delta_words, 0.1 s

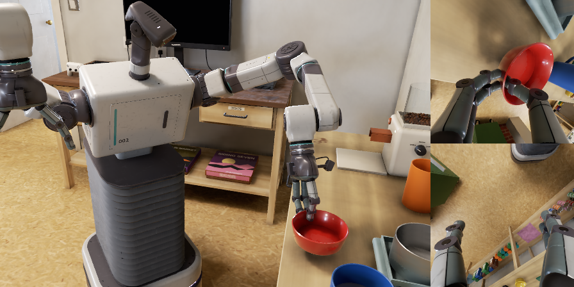R -366 320 664, 0 100 0, 87 0 49, 126, tips 0 -75 146, 12 74 147, -12 74 147. L 241 530 746, 10 88 -47, 17 -48 -86, 0, tips 0 7 144, 12 -8 146, -12 -8 145. Camera 594, 1 42 91, 100 -2 0

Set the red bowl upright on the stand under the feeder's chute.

R right 0 L left 1 up 6 tipaway 0t500478487i500520490m500519491
